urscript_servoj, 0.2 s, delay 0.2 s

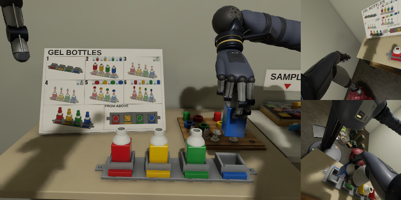R joints 85 58 -77 112 126 -88 -73, 380 -188 167, 0 0 -100, -64 77 0, 38, tips 15 20 124, 24 73 125, 6 72 125, -10 43 56, -22 42 51. L joints 101 53 -67 111 76 -96 53, 523 226 323, 0 0 -100, -100 0 0, 96, tips 15 12 123, 21 -106 124, 4 -106 125, -13 -107 122, -28 -104 102. Torso joints 586. Base. Camera 201 323 351, 62 -72 -31, -75 -66 2
servoj([1.4835, 1.0140, -1.3492, 1.9564, 2.2062, -1.5441, -1.2827]) # right
rq_move(155) # right
set_thumb([0.015, 0.020, 0.124]) # right
set_index([0.024, 0.073, 0.125]) # right
set_middle([0.006, 0.072, 0.125]) # right
set_ring([-0.010, 0.043, 0.056]) # right
set_little([-0.022, 0.042, 0.051]) # right
servoj([1.7586, 0.9280, -1.1728, 1.9290, 1.3267, -1.6835, 0.9331]) # left
rq_move(0) # left
set_thumb([0.015, 0.012, 0.123]) # left
set_index([0.021, -0.106, 0.124]) # left
set_middle([0.004, -0.106, 0.125]) # left
set_ring([-0.013, -0.107, 0.122]) # left
set_little([-0.028, -0.104, 0.102]) # left
set_torso([0.586])
set_base([0.000, 0.000, 0.0000])

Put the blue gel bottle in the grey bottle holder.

servoj([1.4110, 1.0310, -1.4237, 1.9651, 2.1270, -1.4693, -1.3714]) # right
rq_move(194) # right
set_thumb([0.019, 0.057, 0.111]) # right
set_index([0.022, 0.052, 0.119]) # right
set_middle([0.005, 0.053, 0.118]) # right
set_base([0.000, 0.000, -0.0002])
